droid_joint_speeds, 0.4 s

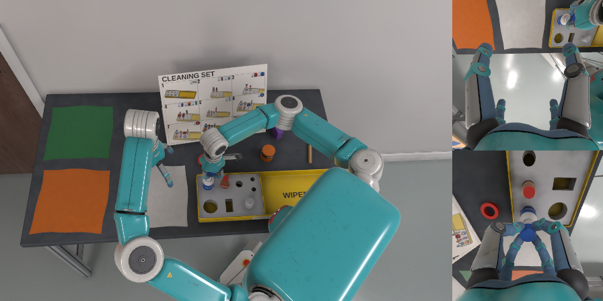R joints 79 24 -63 90 80 -99 -14, 440 -33 947, -1 -1 -100, -3 100 -1, 18, tips 0 -16 121, 17 0 122, 0 16 122, -15 0 122. L joints 111 48 -70 72 -69 110 -37, 492 175 1221, 0 0 -100, 0 -100 0, 126, tips 0 73 123, 73 0 123, 0 -73 123, -73 0 123. Torso joints 442. Base. Camera 87 436 2167, 27 -41 -87, -75 -66 8

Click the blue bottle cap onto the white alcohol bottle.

[0.00, -0.06, -0.03, -0.09, -0.04, 0.03, -0.03, 0.98, 0.000, 0.000, 0.000, 0.000, 0.000, 0.000, 0.000, 0.000, 0.000, 0.000, 0.000, 0.000, 0.00, 0.00, 0.00, 0.00, 0.00, 0.00, 0.00, 0.00, 0.000, 0.000, 0.000, 0.000, 0.000, 0.000, 0.000, 0.000, 0.000, 0.000, 0.000, 0.000, 0.000, 0.000, 0.000, 0.000]
